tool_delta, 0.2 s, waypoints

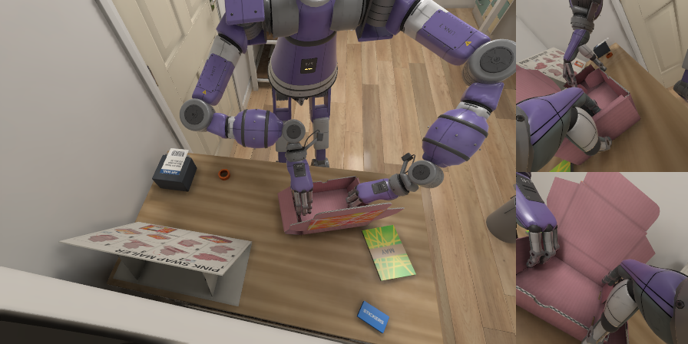R 75 761 374, 2 99 -14, 10 -14 -98, 96, tips 15 -12 123, 21 102 125, 4 106 125, -12 107 121. L 258 800 365, -14 99 0, 99 13 3, 26, tips 15 -28 124, 21 -71 126, 4 -69 125, -13 -66 122. Base. Camera 828, -8 84 53, 100 10 0

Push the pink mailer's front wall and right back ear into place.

R500500505502500497500t500501500i500503499m500498500r500499500 L500500500500498491499t500500500i500500500m500501500r500501500 B500500500
